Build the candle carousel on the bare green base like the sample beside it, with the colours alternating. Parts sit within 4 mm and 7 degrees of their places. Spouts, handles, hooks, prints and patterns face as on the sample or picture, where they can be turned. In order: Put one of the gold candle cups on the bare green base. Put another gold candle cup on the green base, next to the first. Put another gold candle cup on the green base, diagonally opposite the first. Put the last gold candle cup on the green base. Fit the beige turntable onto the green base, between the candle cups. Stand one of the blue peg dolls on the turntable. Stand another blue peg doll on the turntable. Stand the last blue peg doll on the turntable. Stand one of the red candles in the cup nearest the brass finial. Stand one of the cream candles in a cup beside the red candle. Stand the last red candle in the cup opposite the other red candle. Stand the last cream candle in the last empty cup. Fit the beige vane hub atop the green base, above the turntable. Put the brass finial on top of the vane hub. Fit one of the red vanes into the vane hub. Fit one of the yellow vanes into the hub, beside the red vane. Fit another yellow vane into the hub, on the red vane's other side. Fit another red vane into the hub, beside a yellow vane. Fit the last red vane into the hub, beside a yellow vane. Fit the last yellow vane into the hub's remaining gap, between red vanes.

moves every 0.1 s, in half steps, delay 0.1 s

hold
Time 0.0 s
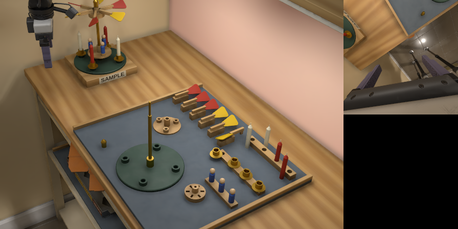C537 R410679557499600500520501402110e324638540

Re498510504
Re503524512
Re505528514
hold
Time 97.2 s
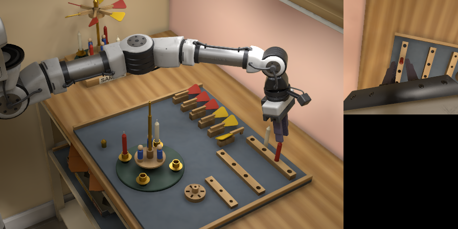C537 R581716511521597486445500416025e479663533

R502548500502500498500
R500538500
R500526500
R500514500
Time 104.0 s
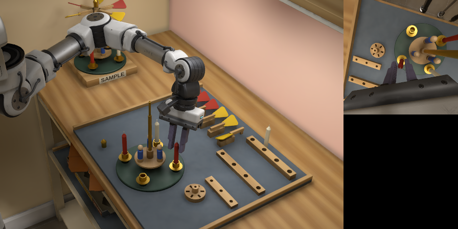C537 R505717500488596477411500545022e446665574

R508454503502502498500e503470494
R527452510506502495500e511464487
R552464519510502495500e526468476
R577486529515504493500e535476469
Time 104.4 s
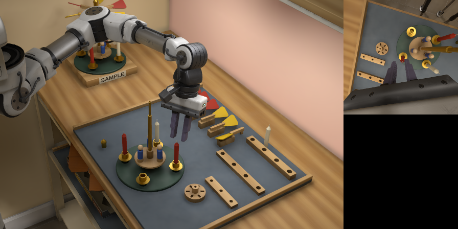C537 R508707502490597479411501546022e447659573

R594502538517504490500e543482462
R598508539519504490500e543488460
R598508539519504488503e542490458
R598508539519504488500e544492454
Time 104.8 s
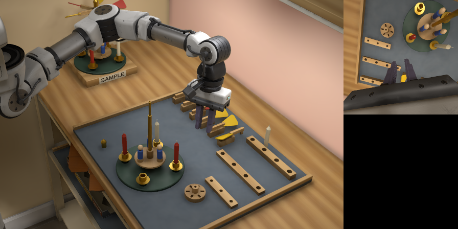C537 R527705509495599491413500549022e456655565

R598506539519504488500e542494452
R598506539519504488500e543498448
R598506539519504486500e543504446
R598508539521504486500e543504440
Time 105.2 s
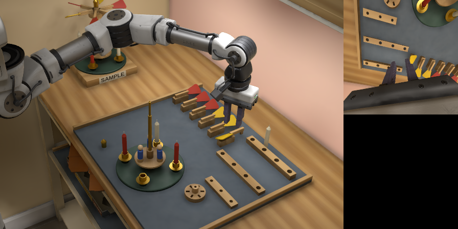C537 R548707518502600504414500551025e466653554

R598508539519504486500e544508434
R596506538519504486500e544512428
R577514531515504489500e536516436
R546524518509502493500
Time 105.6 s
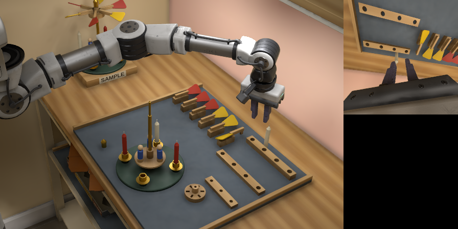C537 R569708526511598517416500554025e475655539

R521528510
R506518503
R502508502
hold
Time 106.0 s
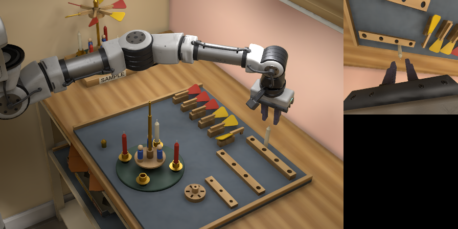C537 R575712529514597521416500555025e479659533

R500502500
hold
hold
hold
R498516500
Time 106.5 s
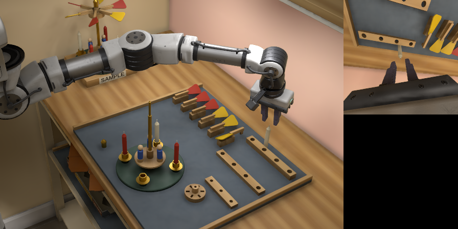C537 R575713529514597521416500555025e478659534

R498534500502500500500
R498546502
R500548500
R500538500
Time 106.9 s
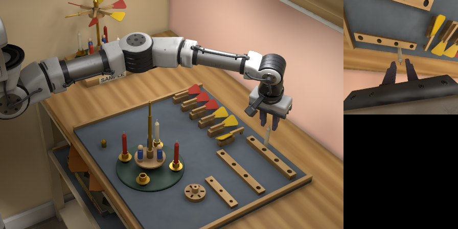C537 R575719529514596522416500555025e478662535

R500526500
R500512500
R500504500
hold
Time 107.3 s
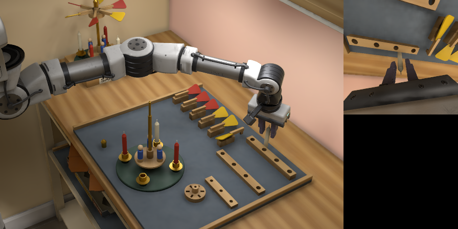C537 R575725529514596522416500555025e479665535

R500500500500500500475
hold
hold
hold
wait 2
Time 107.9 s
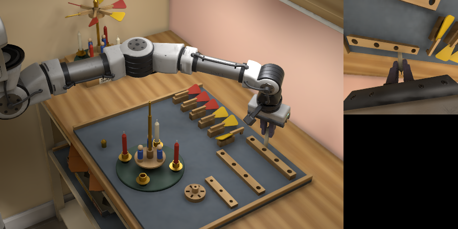C537 R575725529514596522416500555012e479665535

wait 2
R500484500
R498466500e498478500
R491452495500502500500e493466507
R481448486
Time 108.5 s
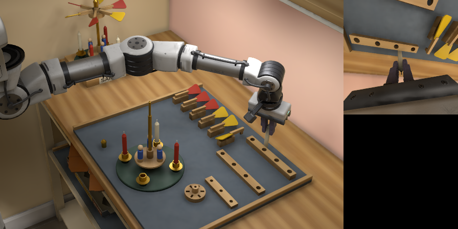C537 R575722529514596522416500555012e478663535

R455462468500502500500
R429480452500504500500
R417492445e465474553
R416494441498504502500e466474543
